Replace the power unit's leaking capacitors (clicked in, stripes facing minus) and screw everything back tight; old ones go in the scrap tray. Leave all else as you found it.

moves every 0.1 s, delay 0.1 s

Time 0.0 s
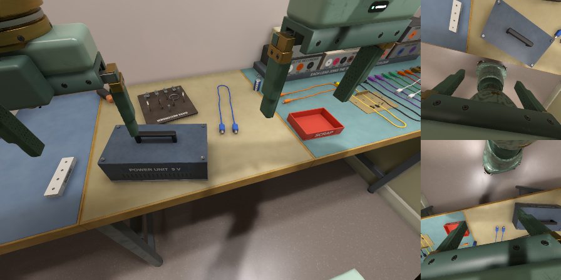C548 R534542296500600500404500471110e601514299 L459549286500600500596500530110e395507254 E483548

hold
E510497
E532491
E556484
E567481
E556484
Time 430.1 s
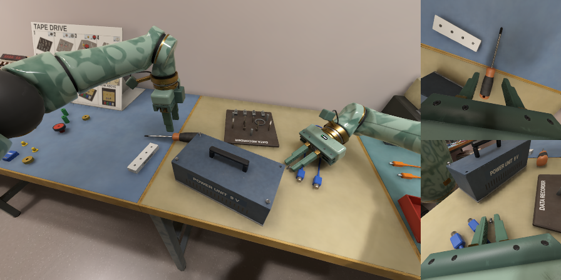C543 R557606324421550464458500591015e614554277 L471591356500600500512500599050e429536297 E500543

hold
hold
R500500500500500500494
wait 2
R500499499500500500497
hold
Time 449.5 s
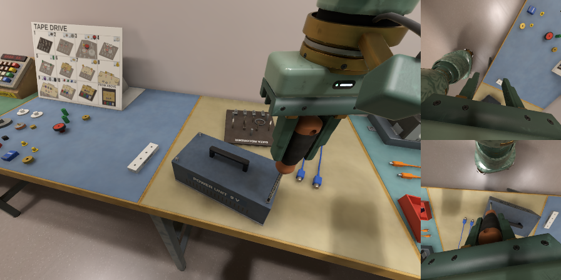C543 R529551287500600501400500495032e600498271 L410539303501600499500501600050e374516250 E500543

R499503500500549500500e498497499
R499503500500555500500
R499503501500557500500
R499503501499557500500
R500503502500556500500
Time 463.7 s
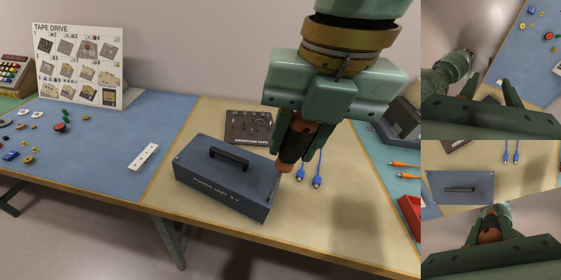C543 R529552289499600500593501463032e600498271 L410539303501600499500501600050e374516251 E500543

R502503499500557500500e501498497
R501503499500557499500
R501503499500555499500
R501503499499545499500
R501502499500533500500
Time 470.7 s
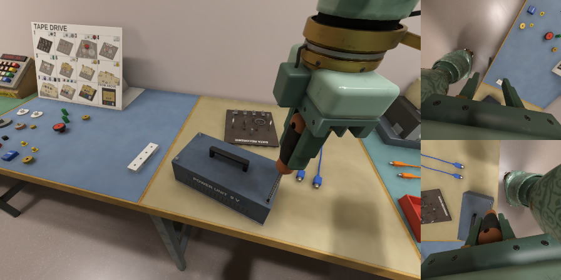C543 R530552288500600500498500400032e600498271 L410539303501600499500501600050e374515250 E500543

R500496499500477500500
R500499500500462500500
R500499501501451500500
R500499501501446500500e499499500
R499499500501445499500
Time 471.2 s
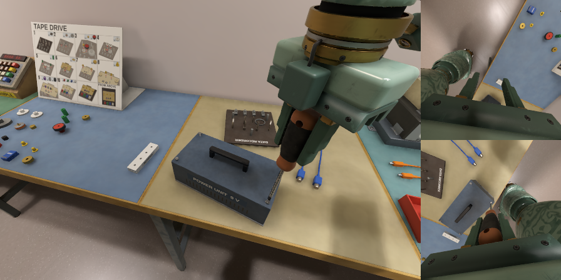C543 R530550288499600500555501417032e600498271 L410539303501600499500501600050e374515250 E500543

R499500499500444499500
R499500499500444500500
R499500500500444500500
R499499500501444500500
R499499499501444500500e499499499
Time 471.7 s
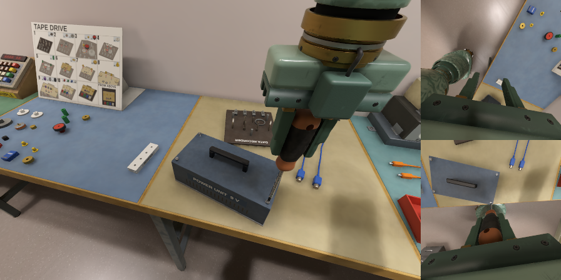C543 R529551289500600500600500502032e600499272 L410539303501600499500501600050e373516250 E500543

R499499499500444500500
R500500499500444500500
R500499499500444500500
R500499498501444500500
R499499498501444500500e500499500
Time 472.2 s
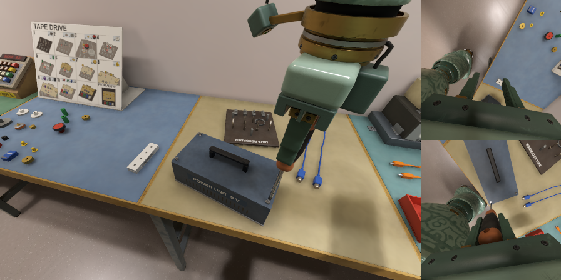C543 R529550288500600500551500586032e599499272 L410539303501600499500501600050e374515250 E500543

R500500498500444500500
R500500498500444500500
R501500499500444500500
R501499499500444500500
R501499499500444499500e500498498
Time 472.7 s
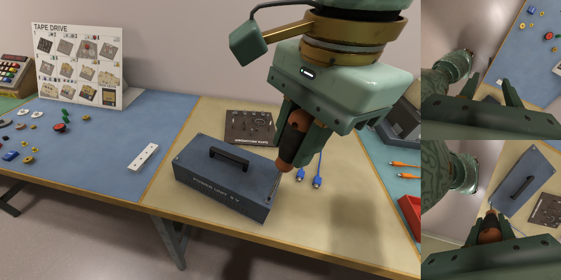C543 R529551288499600500454500589032e600500273 L410539303501600499500501600050e374516250 E500543

R501499499501444499500
R500499499501444500500
R501499499500446500500
R501500499500456500500
R501500499500468500500
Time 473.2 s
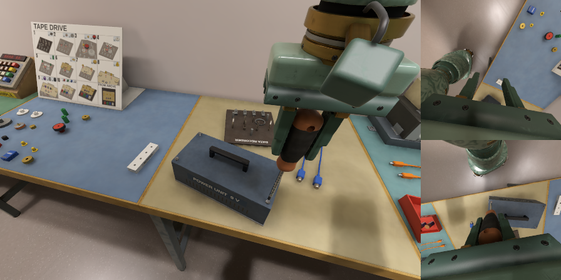C543 R529550288500600500401500511032e600500272 L410539303501600499500501600050e374515250 E500543

R500500499500482500500
hold
hold
R500499500500500500500
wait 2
R501501499
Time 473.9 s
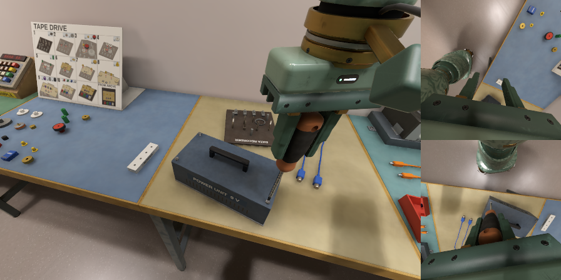C543 R529550288500600500401500489032e600500272 L410539303501600499500501600050e374515250 E500543

R501502499
R500505499
R500506500500502500500
R500505500500511500500
R500503500500523500500e499498499
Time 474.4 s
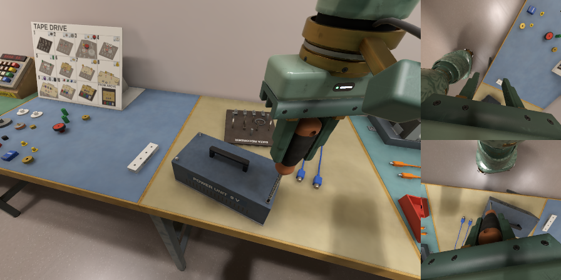C543 R529552287499600500401499490032e600501273 L410539303501600499500501600050e374515250 E500543

R500503500500538500500
R499503500500549500500
R499503500500555500500
R499503501500557500500
R500503501500557500500
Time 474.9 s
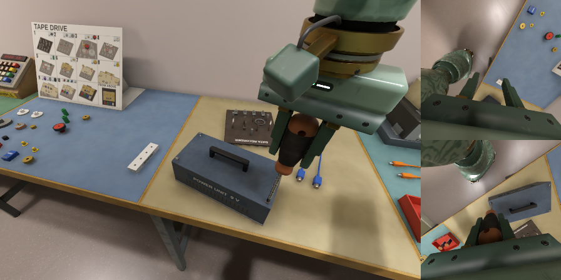C543 R529552288499600500423499564032e600500273 L410539303501600499500501600050e374516250 E500543

R500503501500556500500
R500503501500556500500
R500503501500557500500e499498499
R501503501500557500500
R501503501500557500500
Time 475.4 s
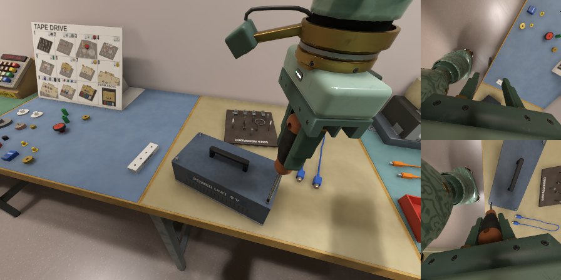C543 R529552288499600500513500599032e600500273 L410539303501600499500501600050e374516250 E500543

R501503501500557500500
R501503501500556499500
R501503501500556499500
R502503501500557500500
R502503500500557500500
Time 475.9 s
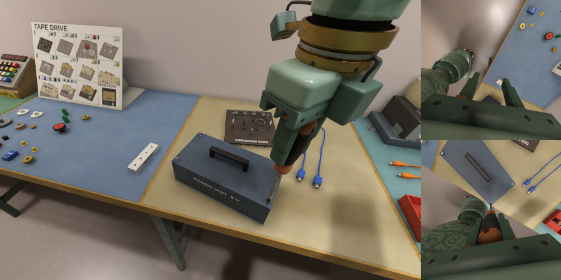C543 R529552289500600500591500542032e600500273 L410539303501600499500501600050e374516250 E500543

R502503500500556500500e500498498
R501503500499556499500
R501503500499557499500
R502503499500557500500
R502503499500557500500
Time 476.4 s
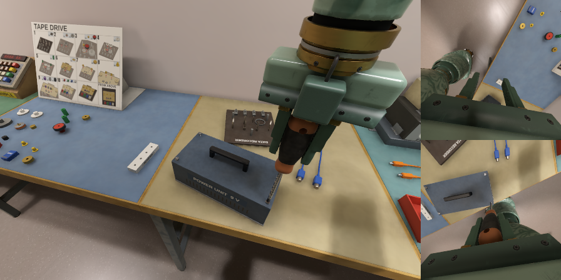C543 R529552289500600500583500445032e600500272 L410539303501600499500501600050e374516250 E500543

R501503499500556500500
R501503499499555500500
R501503499499545500500
R501502499500533500500
R500498499500519499500
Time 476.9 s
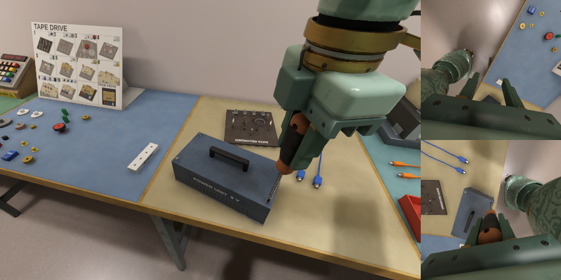C543 R530552288499600500509500400032e601500272 L410539303501600499500501600050e374516250 E500543

R500493500500506499500
R500493500500490500500e498494496
R500496499500476500500
R500499500500462500500
R500499501501451500500
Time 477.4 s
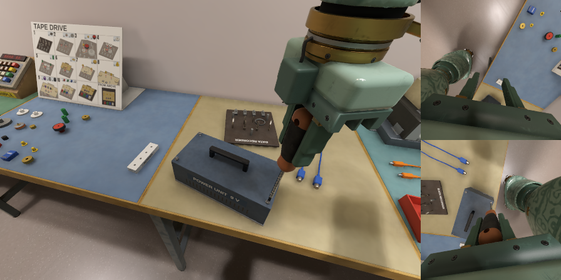C543 R530550288500600500521500402032e600499271 L410539303501600499500501600050e374515250 E500543

R500499501501446500500
R499499500501445500500
R499500499500444500500
R499500500500444500500e500498499
R499499500500444500500
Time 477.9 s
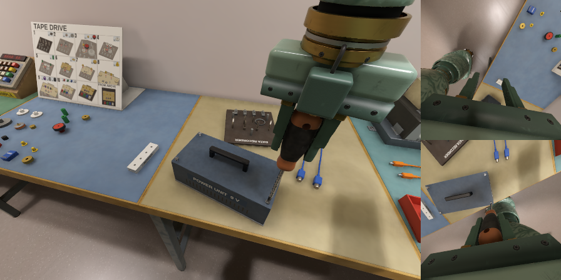C543 R529550288500600500593500463032e600500272 L410539303501600499500501600050e374515250 E500543

R499499499501444500500
R499500499501444500500
R499500499501444500500
R499499499500444500500
R499499498500444500500
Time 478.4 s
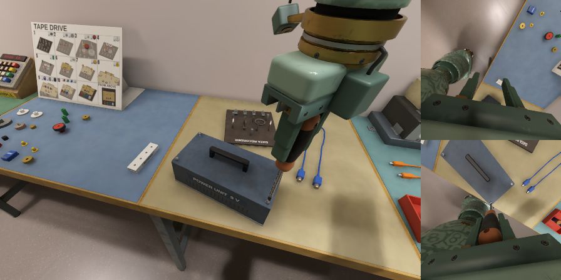C543 R529550288499600500581500559032e600500272 L410539303501600499500501600050e374516250 E500543

R500499498501444500500e499498499
R500500499501444500500
R500499499500444500500
R500499498500444500500
R501499498501444500500
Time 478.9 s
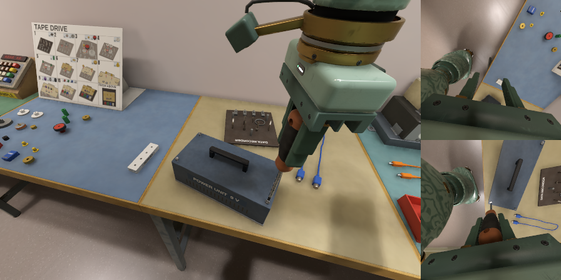C543 R529551288500600500493500600032e600500273 L410539303501600499500501600050e374516250 E500543

R501500498501444500500
R501500499500444499500e500498498
R501500499500444499500
R501499499500444500500
R501499499500446500500
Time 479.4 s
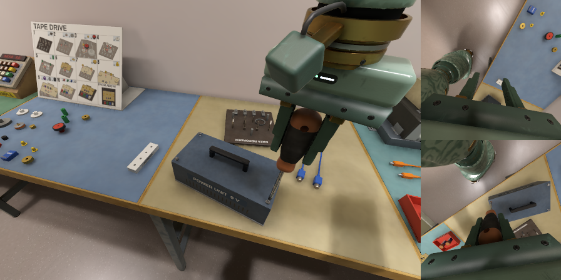C543 R529550287500600500412500547032e600500272 L410539303501600499500501600050e374515250 E500543

R501499499500456500500
R500499499501468500500
R500499500501482500500
hold
hold
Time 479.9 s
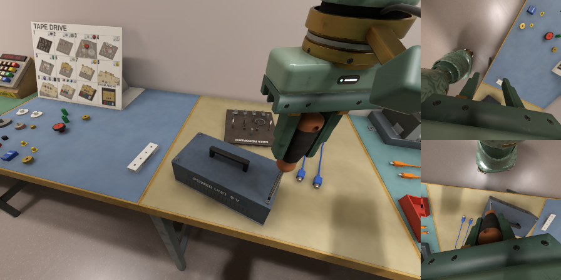C543 R529550288500600501401500489032e600500273 L410539303501600499500501600050e374515250 E500543

hold
R500501499500500500500
R500503498
R501505499
R500506499500502500500
R500505500500511500500
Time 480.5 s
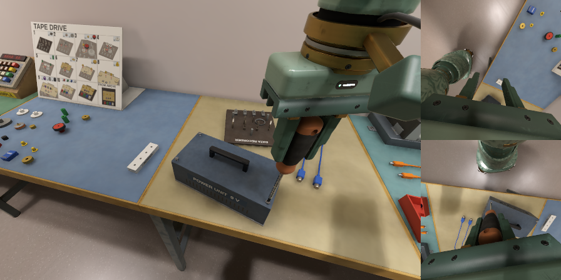C543 R529551287500600501401500489032e601501273 L410539303501600499500501600050e374515250 E500543

R500503500500524500500
R500503500499540500500e499499500
R499503500499552500500
R499503500500557500500
R499503501500558500500
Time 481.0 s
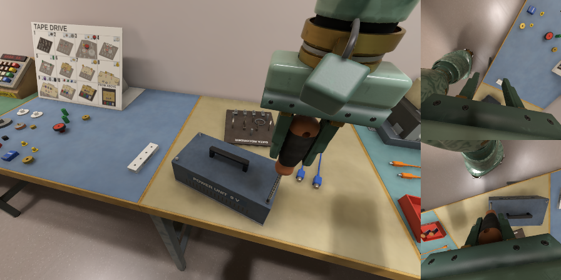C543 R529552287499600500408499540032e600501273 L410539303501600499500501600050e374516250 E500543

R500503501499559500500
R500503501499558500500
R500503501500553500500
R500503501500547500500e499498499
R500503501500537500500
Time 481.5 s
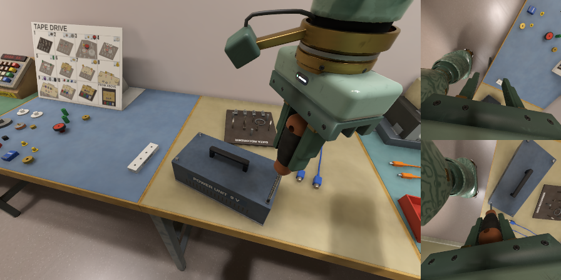C543 R528552288499600500485500599032e600501274 L410539303501600499500501600050e374516250 E500543

R500503501500528500500
R500503500500523500500
R501503500500522500500
R501503500500522500500
R501503501500522500500
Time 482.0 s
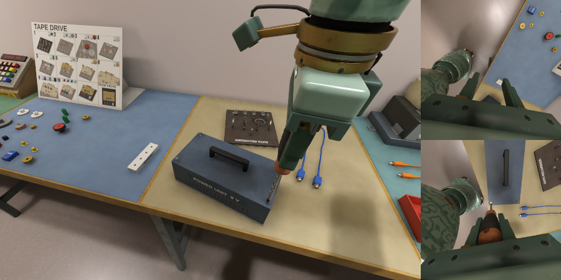C543 R528552288499600500537500593032e600501273 L410539303501600499500501600050e374516250 E500543

R500503501500522500500
R500503501500522499500
R501503500500522500500
R501503500500522500500
R501503500500522500500
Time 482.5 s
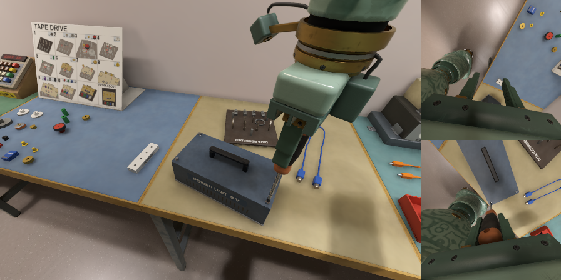C543 R529552289500600500570500572032e600501274 L410539303501600499500501600050e374516250 E500543

R501503500500522499500
R501503500500522500500
R501503500500522500500
R501503500500522500500
R501503500500522499500
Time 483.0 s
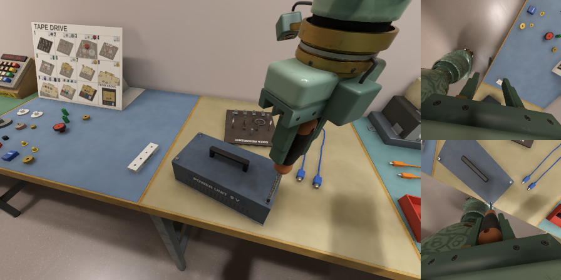C543 R529552289499600500592501540032e600501274 L410539303501600499500501600050e374516250 E500543

R501503500500522499500
R501503500500523500500
R501503500500523500500
R501503500500522500500
R501503500500522500500
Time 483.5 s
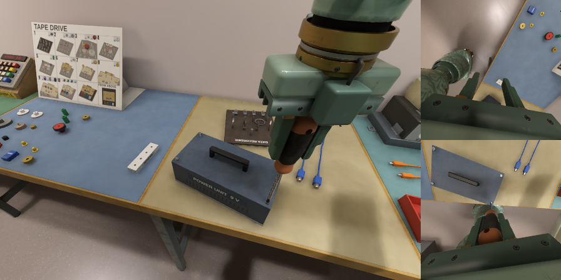C543 R529552289499600500600501502032e600502274 L410539303501600499500501600050e374516250 E500543

R501503500500522500500e500498498
R501503500500517500500
R501503500500512500500
R501503500500509500500
R501503500500509500500
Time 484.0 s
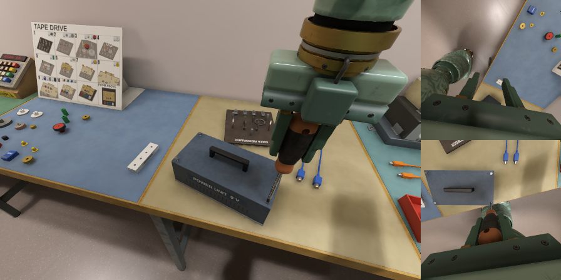C543 R529552289499600500596501471032e600501273 L410539303501600499500501600050e374516250 E500543

R501503500500509499500
R501503500500508499500
R501503500500508499500
R501503500500509500500
R501503500500509500500
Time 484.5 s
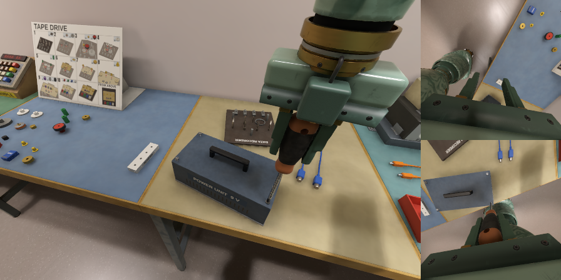C543 R529552289499600500591501459032e600501273 L410539303501600499500501600050e374515250 E500543

R501503500500508499500
R500500500500498500500
hold
hold
hold
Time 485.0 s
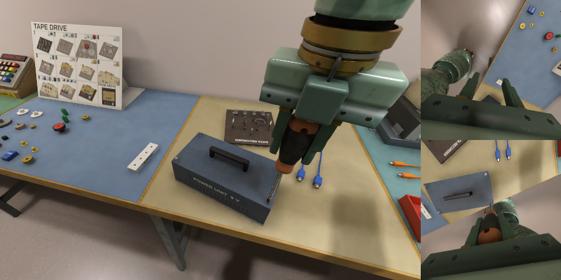C543 R529552289499600500590501456032e600501273 L410539303501600499500501600050e374515250 E500543

hold
R500497500
R500495499
R500492499
R500490499
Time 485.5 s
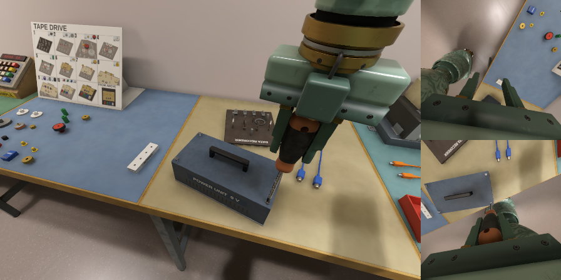C543 R529551289499600500590501456032e600501273 L410539303501600499500501600050e374515250 E500543

R500490500
R499491500500499500500
R496493501500496499500
R490494504500490499500
R477494512500476499500
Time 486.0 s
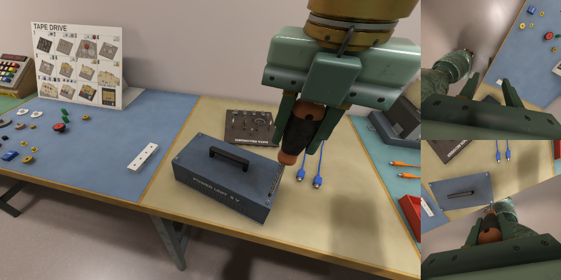C543 R529547289500600500591500458032e599498272 L410539303501600499500501600050e374515250 E500543

R466493519500463500500
R459495522500456500500
R458497522501454501500
R458498522501453501500
R458498523501453501500
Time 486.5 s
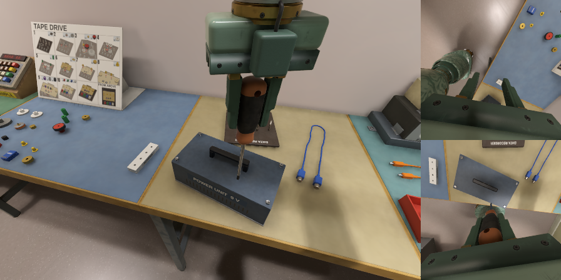C543 R512544298501600499598499520032e581496279 L410539303501600499500501600050e374515250 E500543

R458500523501454501500
R458501522501454501500
R458501522501453500500
R460501521501455500500
R468502516501465501500
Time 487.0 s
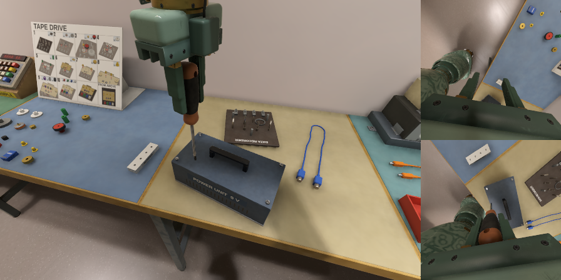C543 R490545310501600500551500586032e557497283 L410539303501600499500501600050e374515250 E500543

R479502511501476501500
R491501506501487501500
hold
R500499500500500500500
hold
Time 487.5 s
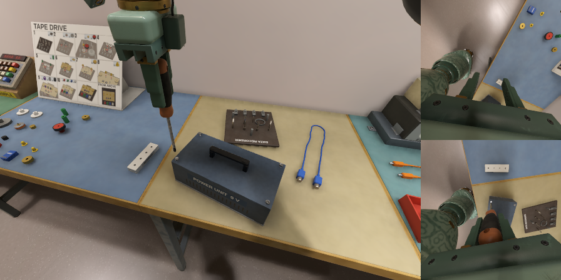C543 R480546315500600500515500599032e545499283 L410539303501600499500501600050e374515250 E500543

hold
R501500499500489500500
R502502499500476500500
R502503498500462500500
R501503498500453500500
